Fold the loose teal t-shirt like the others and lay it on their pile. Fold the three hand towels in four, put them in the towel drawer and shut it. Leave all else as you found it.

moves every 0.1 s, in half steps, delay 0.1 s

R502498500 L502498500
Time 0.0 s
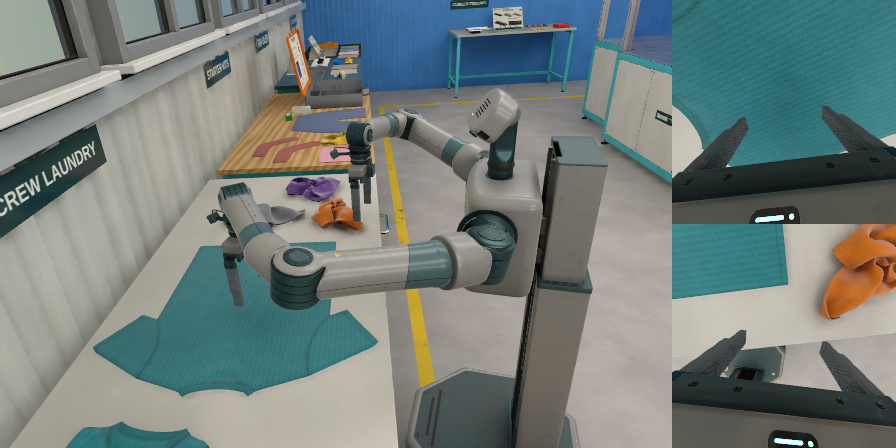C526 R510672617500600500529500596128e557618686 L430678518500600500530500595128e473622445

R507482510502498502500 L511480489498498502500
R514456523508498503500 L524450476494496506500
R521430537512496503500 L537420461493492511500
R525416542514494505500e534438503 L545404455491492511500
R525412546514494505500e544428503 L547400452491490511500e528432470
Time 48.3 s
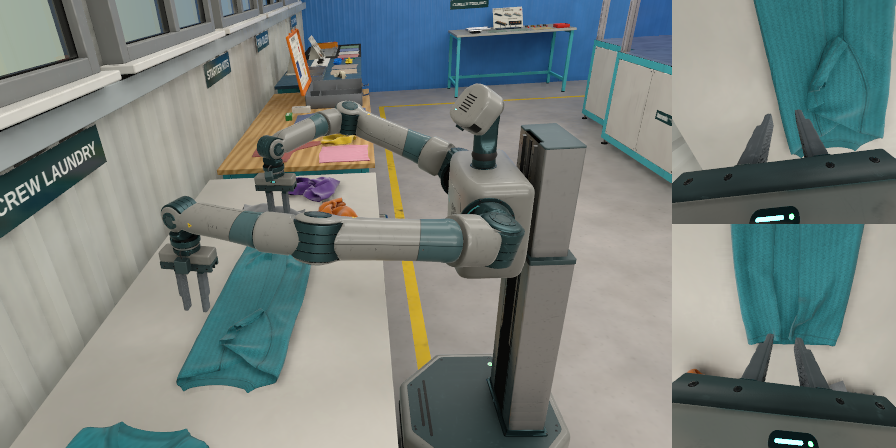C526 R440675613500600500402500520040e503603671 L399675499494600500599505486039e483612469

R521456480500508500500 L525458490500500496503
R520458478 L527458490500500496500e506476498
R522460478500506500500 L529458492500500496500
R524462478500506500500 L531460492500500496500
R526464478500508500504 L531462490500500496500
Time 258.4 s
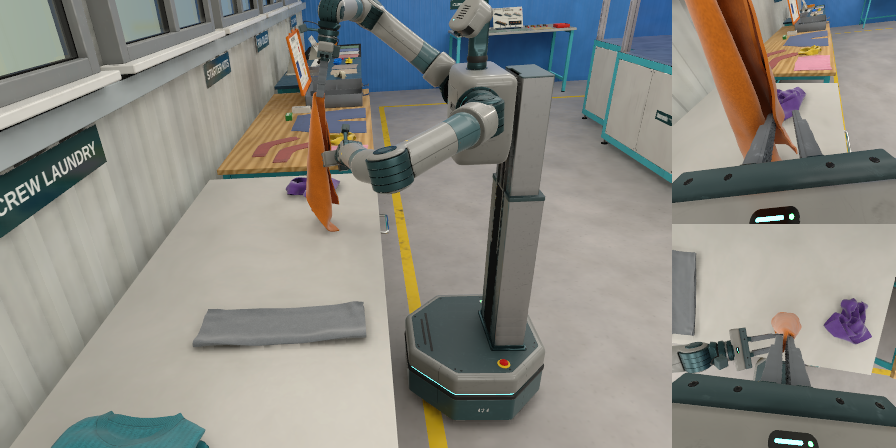C526 R479583661479598495502506600006e527524743 L486641661477542588597500525030e526598522

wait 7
L502498504500500500486
hold
hold
hold
L504498502500500500484
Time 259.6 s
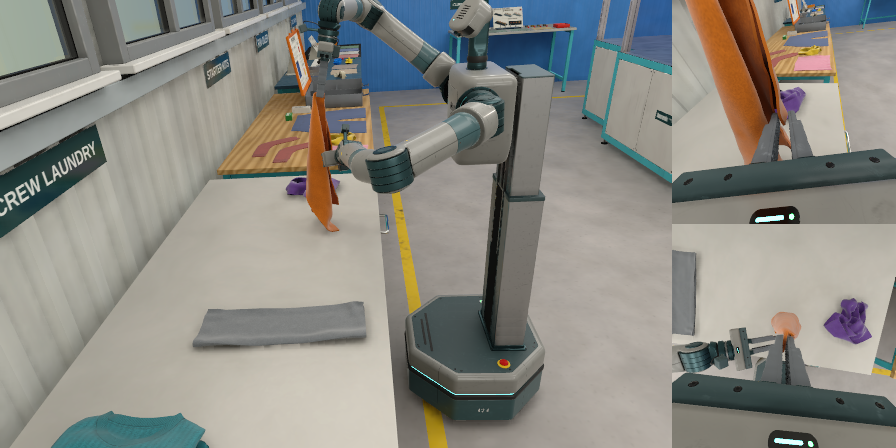C526 R479583661479598495502506600006e527524743 L486641661477542588597500525016e526598522

hold
hold
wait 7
R498498504498510500500 L510494499496498498500
R492498507494522498500 L518490495494494496500
R488498507492530499500 L523486490489490493500
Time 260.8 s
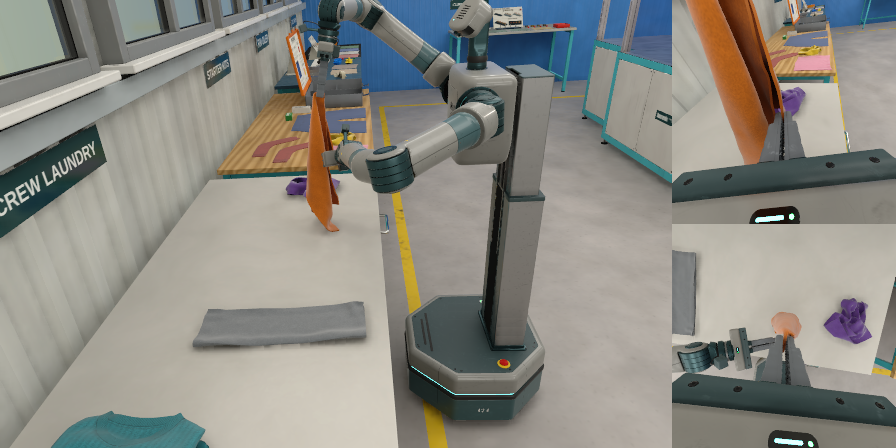C526 R478583661479598495505507600006e527524743 L486641660477543587597500526003e526598521

R486498507492534499500e502496496 L527486488489488493500
R486498507492534499500e501494492 L525484488489488491500
R484498505492536499500 L525482488489488493500
R484498505492536499500 L523480488489488491500
R482498505492538499500 L523478488487488491500
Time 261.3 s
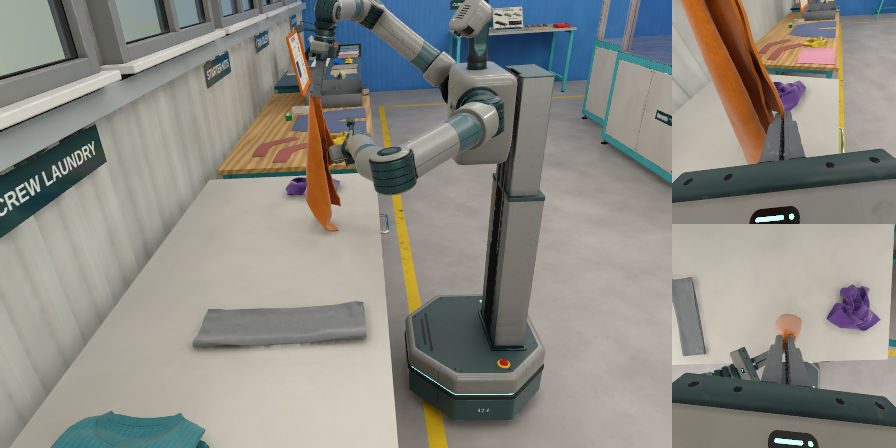C526 R475583662479598494528512595006e528523742 L491638658472550582594497534003e528597520

R480498505492538499500 L521478488487488491500
R480498505492540499500 L521476490487488491500
R478498504490540499500 L518474493487486491500
R476500504490542499500 L518472493487486489500
R474500504490544499500e497498484 L514470493485482489500
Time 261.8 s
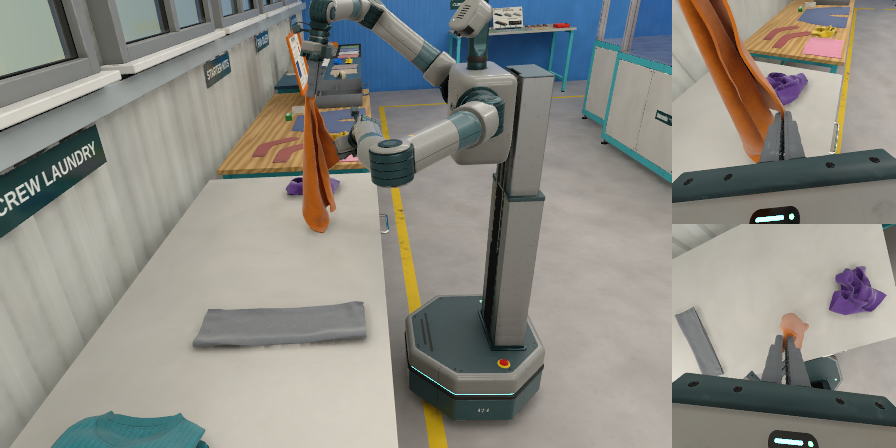C526 R470583663479598494553516583006e527523740 L495634655469559575590494542003e526592521

R474502504490544499500e497496482 L512468495485478487500
R472500502490546501500 L510468495485474487500
R470502498488546501500 L510464497485472487500
R468504498488548501500 L510462497485472487500
R466506497488548501500 L510458499485470485500
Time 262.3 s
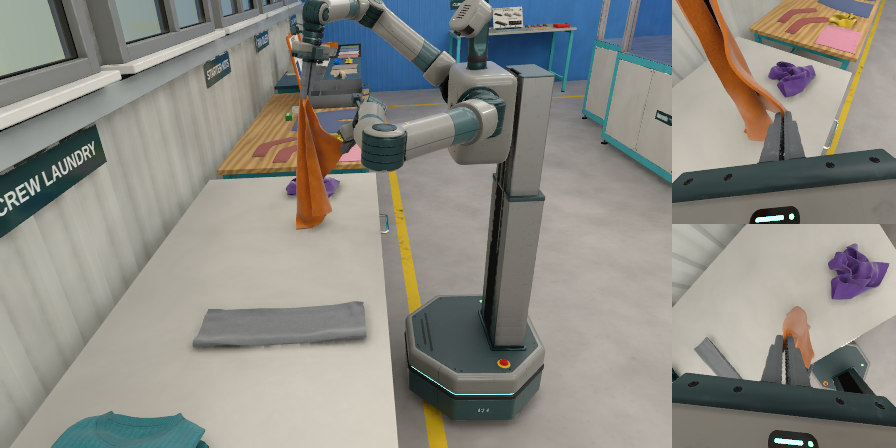C526 R464583663478597494576521561006e527522737 L497627654464568563582491557003e520582528

R464508495488548501500 L508456499485470485500
R461508493488548501500 L508454499483470485500
R461508493488548501500e490506469 L508454497483470485500
R463508493488548501500e490506467 L508452497483470485500
R463506491488548501500e489506465 L506452498485470485500e488420555
